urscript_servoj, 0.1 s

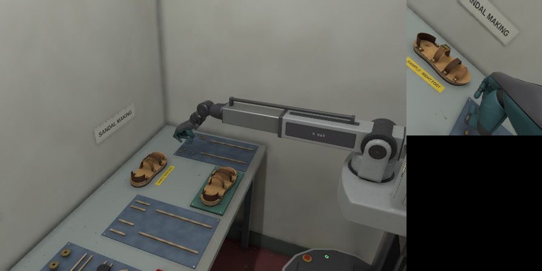R joints 7 86 236 8 -50 -13, 869 -58 897, 0 1 -100, 100 6 0, 1, tips 18 33 104, 18 62 105, 6 36 87, -9 31 78, -18 32 70. Torso joints 646. Base. Camera 229 1167 1758, 34 -79 -51, -92 -40 0
servoj([0.1135, 1.5031, 0.236, 0.1415, -0.8728, -0.2236])
rq_move(253)
set_thumb([0.018, 0.033, 0.104])
set_index([0.018, 0.062, 0.105])
set_middle([0.006, 0.036, 0.087])
set_ring([-0.009, 0.031, 0.078])
set_little([-0.018, 0.032, 0.070])
set_torso([0.646])
set_base([0.000, 0.000, 0.0000])

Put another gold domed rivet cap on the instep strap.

servoj([0.1531, 1.4819, 0.275, 0.1532, -0.8507, -0.2464])
set_index([0.018, 0.061, 0.104])
set_base([0.000, 0.000, 0.0001])
